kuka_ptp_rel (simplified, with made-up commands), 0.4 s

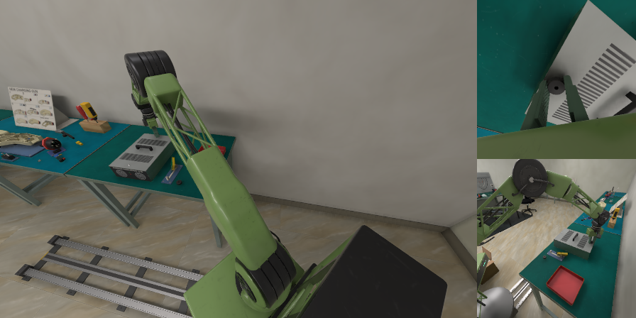R joints 0 51 73 0 57 -85, 1034 3 93, 0 1 -100, -100 9 0, 26. Torso joints 566. Camera 5 142 693, 57 -47 -67, -63 -78 0

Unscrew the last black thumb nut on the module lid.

PTP_REL {A1 0.01, A2 0.02, A3 -0.06, A4 0.06, A5 0.18, A6 -35.60}
GRIP(20.8)
